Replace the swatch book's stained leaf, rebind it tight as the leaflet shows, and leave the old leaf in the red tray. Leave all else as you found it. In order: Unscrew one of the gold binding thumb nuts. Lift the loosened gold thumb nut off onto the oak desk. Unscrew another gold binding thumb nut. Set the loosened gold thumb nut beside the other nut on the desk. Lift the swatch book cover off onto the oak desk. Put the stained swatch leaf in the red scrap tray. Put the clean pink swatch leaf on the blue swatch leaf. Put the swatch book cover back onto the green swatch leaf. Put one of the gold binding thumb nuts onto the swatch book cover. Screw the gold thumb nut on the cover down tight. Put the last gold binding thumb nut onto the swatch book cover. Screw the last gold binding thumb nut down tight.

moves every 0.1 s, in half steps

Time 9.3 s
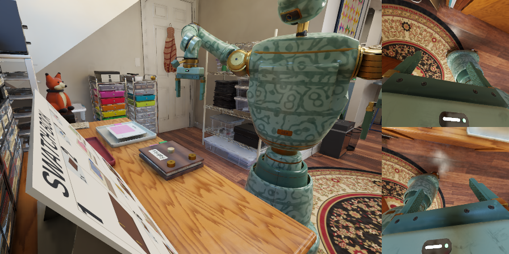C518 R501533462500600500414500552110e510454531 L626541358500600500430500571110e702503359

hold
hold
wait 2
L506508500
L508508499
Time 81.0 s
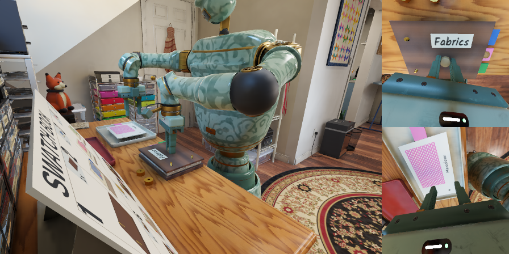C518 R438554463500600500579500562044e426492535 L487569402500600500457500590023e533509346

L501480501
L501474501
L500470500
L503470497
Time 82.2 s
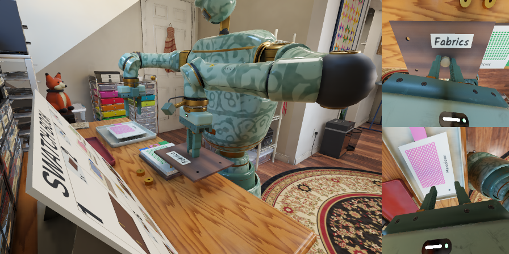C518 R438554463501600500579500562044e426492535 L508560376500600500457499590023e564502334

L566500414
L563504417
L552516432
L541530448
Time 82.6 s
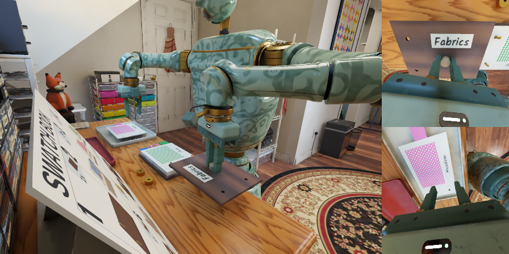C518 R438554463500600500579500562044e426492535 L520562360500600501457499590023e586501334

L524546470
L509556487
L503552497
L500540500
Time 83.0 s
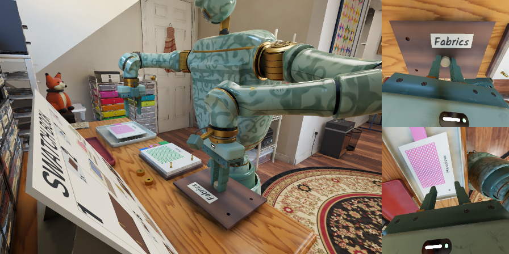C518 R438554463500600500579500562044e426492535 L522573357500600500457500590023e590505335

L500524500
L500510500
L501502501
hold
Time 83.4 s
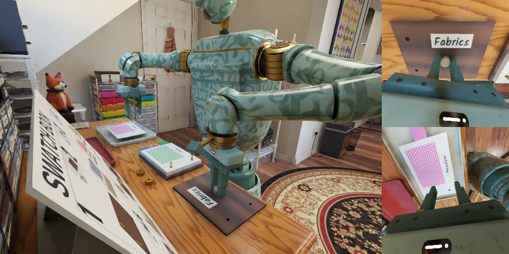C518 R438554463500600500579500562044e426492535 L522576357500600500457500590023e590507336

hold
hold
L500500500499500499521
hold
L500500500500500500500
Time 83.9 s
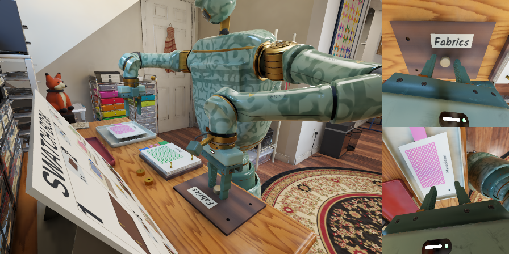C518 R438554463500600500579500562044e426492535 L522576357501600500457500590044e589507336

hold
L501494501
L501484501
L500470503
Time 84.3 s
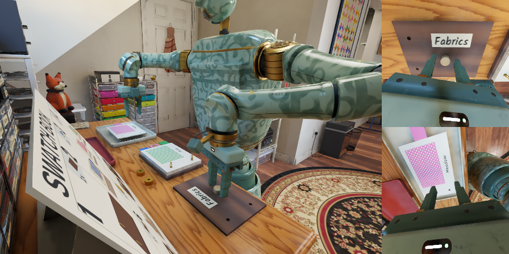C518 R438554463500600500579500562044e426492535 L522574358500600500457500590044e590506336

L499454504500502500500
L495448512500506500500
L489450522500512500500
L480460535500518500500
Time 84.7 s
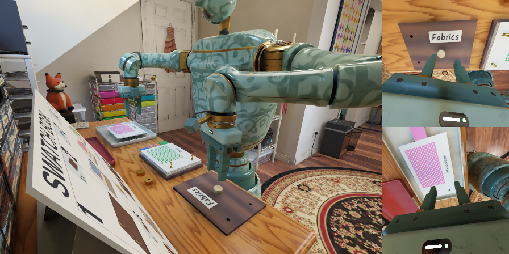C518 R438554463500600500579500562044e426492535 L520564361500600500462500593044e589503335

L470476549500526500500
L464490559500532500500
L461498565500534500500
L460500566500536500500
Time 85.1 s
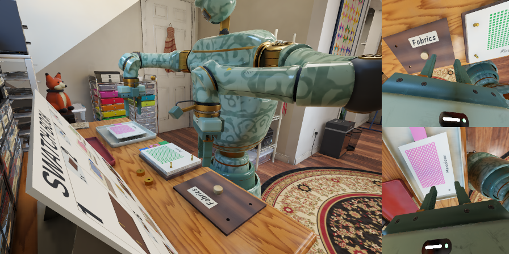C518 R438554463500600500579500562044e426492535 L512562373500600500485500599044e575504333

L460500569500538500500
L460500569500538500500
L459502568500536500500
L459502568500536500500
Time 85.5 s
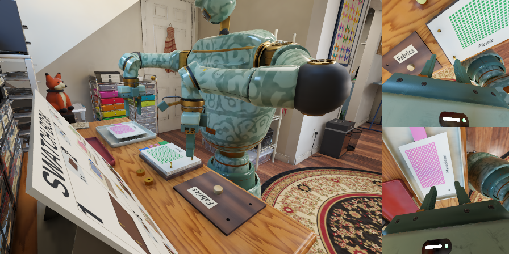C518 R438554463500600500579500562044e426492535 L503562387500600500512500599044e557506336

L462500568501536501500e421518529
L462500568501536501500
L459500568500538500500
L459500568500538500500
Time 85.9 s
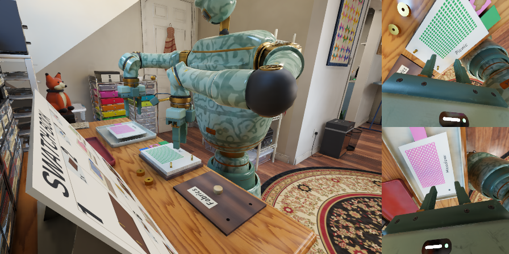C518 R438554463500600500579500562044e426492535 L494562401500600500539500592044e539509342

L460500569501536501500
L462500568501536501500e436516548
L460500566499536501500e440518553
L461504565499536501500
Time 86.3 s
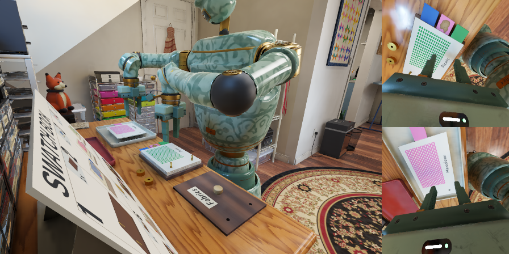C518 R438554463500600500579500562044e426492535 L485563415500600499562500578044e525511352

L463506563501534501500
L468510554501528501500
L474512541501522501500
L485514526500516500500
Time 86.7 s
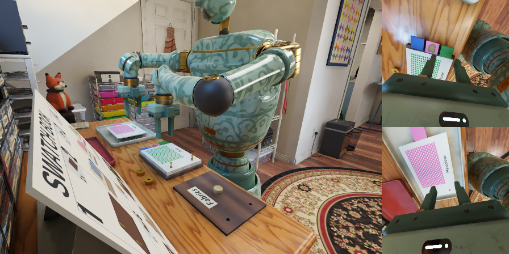C518 R438554463500600500579500562044e426492535 L479565425500600500576500566044e516514363

L492514515499508501500
L498512506
L500506503501500501500
hold
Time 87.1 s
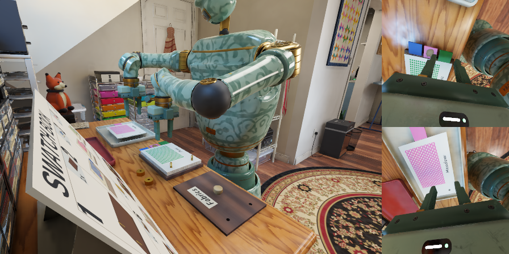C518 R438554463500600500579500562044e426492535 L478567427500600500578500563044e515516365

hold
L500506500
L500512500
L501520499
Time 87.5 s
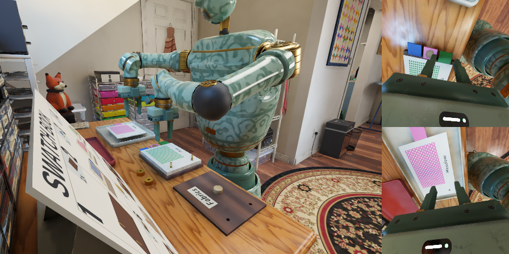C518 R438554463500600500579500562044e426492535 L478568427500600500578500563044e515517365

L501524499e507526504
L500520500
L501512501
hold
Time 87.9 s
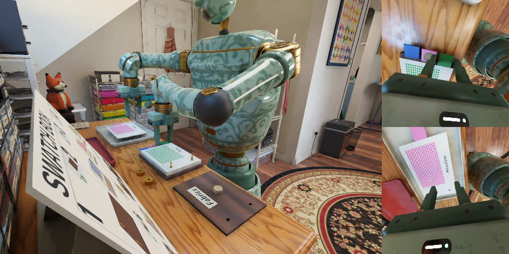C518 R438554463500600500579500562044e426492535 L478573427500600500578500563044e516522365

hold
L500502500500500500460
L500502500500500500460
L501502501500500500467
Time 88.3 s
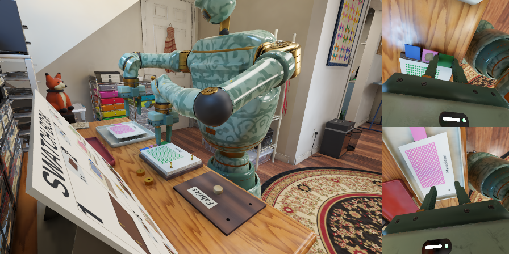C518 R438554463500600500579500562044e426492535 L478573427499600500578501563033e516522365

hold
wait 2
L503496500
L501490501
L500480500
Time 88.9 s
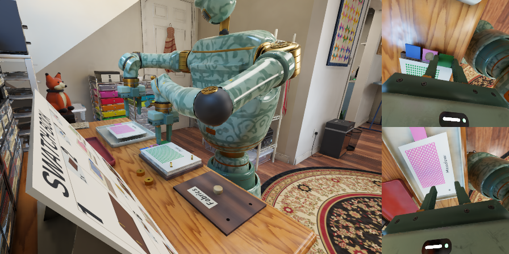C518 R438554463501600500579500562044e426492535 L478572427499600500578500562033e516521365

L500470500
L501466499
R501500499 L503466497
R509502490 L506470484500494500500
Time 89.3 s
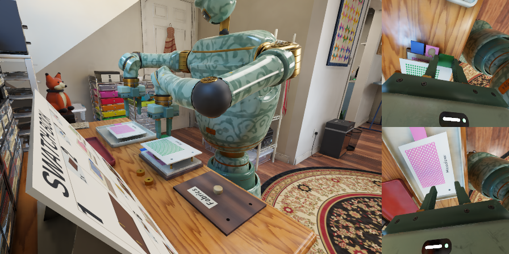C518 R438554463500600500579500562044e426492535 L478565426499600500578501563033e515516364

R518504476 L512476468500486500500
R533508457 L519484445500476500500e533486457
R546512436 L525492429500470500500e546492448
R556514421 L530496420499466499500e557488441
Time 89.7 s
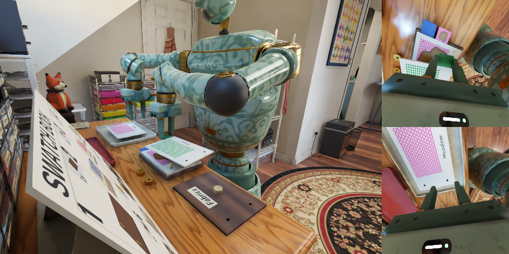C518 R446556452500600500579500562044e423493524 L482562414499600500565501576033e522512355

R560516417 L532498416499464499500e563488444
R563516417499500501500 L530498415499462499500
R564518415 L530498415500462500500
R563518414 L532496416500464500500
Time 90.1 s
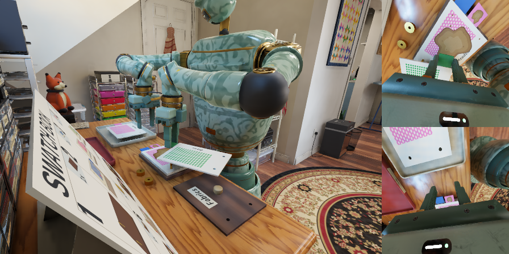C518 R458559437500600500579500562044e421497499 L488562398499600500544501590033e537510344

R560518417 L533496414500464500500
R550524432 L532496416500464497500
R538530448 L532498416500464497500e575494473
R522530469 L530498415499462499500
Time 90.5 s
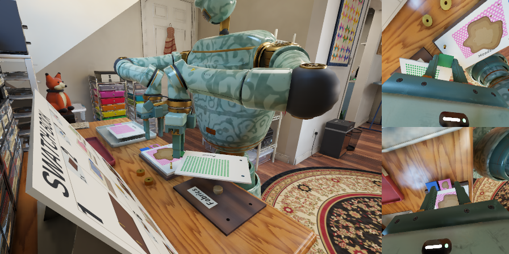C518 R469566421500600500578500562044e426502480 L496561378500600500515500599033e554508337

R509524487 L532498416499462499500
R503512497 L530496420500466500500
R501502501500498500500 L527496428500468500500
L521498443499476499500
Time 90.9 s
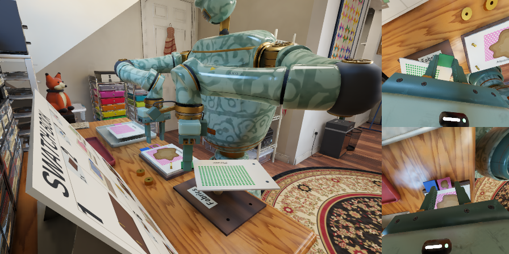C518 R470568420500600500578500562044e427504478 L502561362499600500490500600033e569506334

R500500500500500500500 L513498464499484499500
L507498483
hold
R501498501
hold
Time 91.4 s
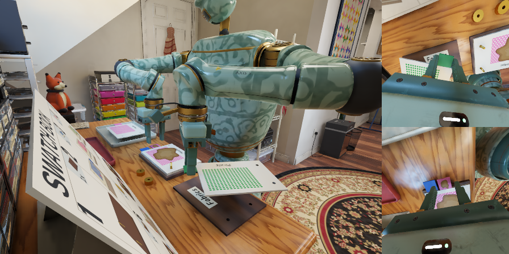C518 R470568420500600500578500562044e427504478 L504561358500600500485500599033e572505334

hold
hold
R500504500
R499512499
R499520499
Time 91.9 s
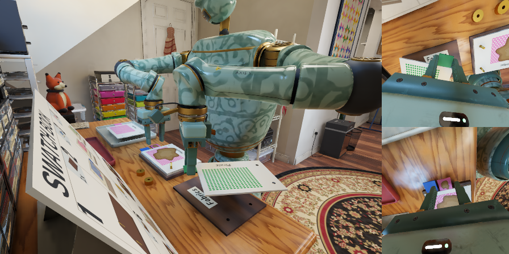C518 R470570420500600500578500562044e427504478 L504561358500600500486500599033e572505334

R499522499
R500518500
R500512500
hold
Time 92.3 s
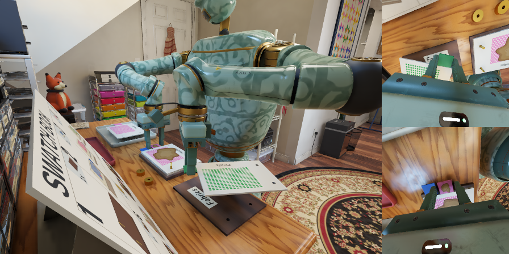C518 R470573420500600500578500562044e427507478 L504561358500600500486500599033e572505334

hold
R501498501500500500460
R501498501500500500460
R501500501500500500461
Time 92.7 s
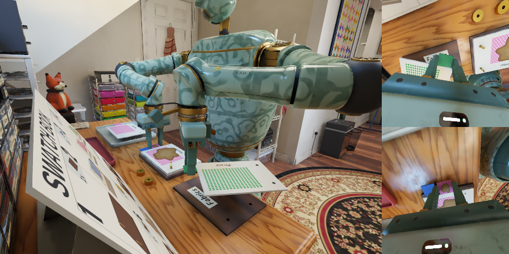C518 R470574420500600500578500562033e427507478 L504561358500600500486500599033e572505334

hold
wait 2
R500494500
R500486500
R500474500
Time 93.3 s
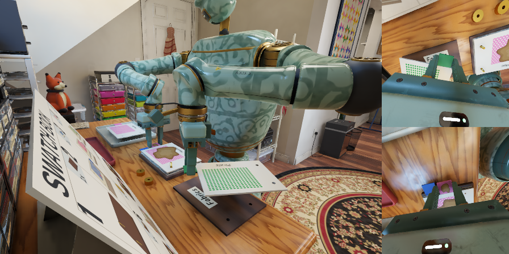C518 R470572420500600500578500562033e427506478 L504561358500600500486500599033e572505334

R501468501
R500464500
R494464500
R475468502
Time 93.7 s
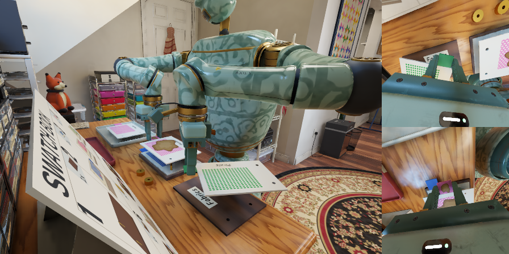C518 R469565420500600500578500562033e427502478 L504561358500600500486500599033e572505334

R452476503
R425486503
R405494504499498499500
R394498505
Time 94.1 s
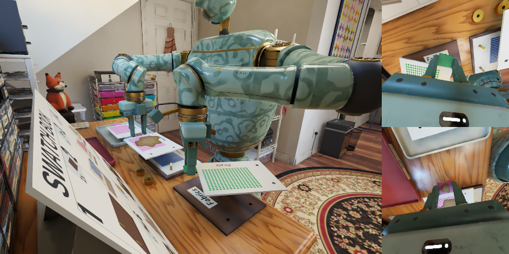C518 R452562420501600500578499563033e424498486 L504561358500600500486500599033e572505334

R390498504
R390498504
R390498504499498501500
R391498505
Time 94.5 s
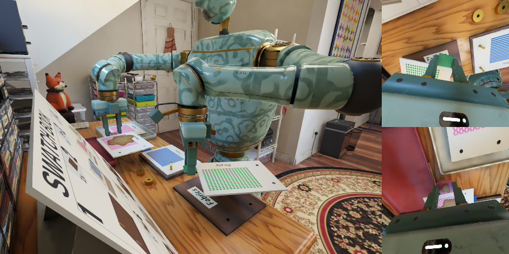C518 R428562420501600500577499564033e422496492 L504561358500600500486500599033e572505334

R391498505499498501500
R390498504
R391498502
R395502504499498501500
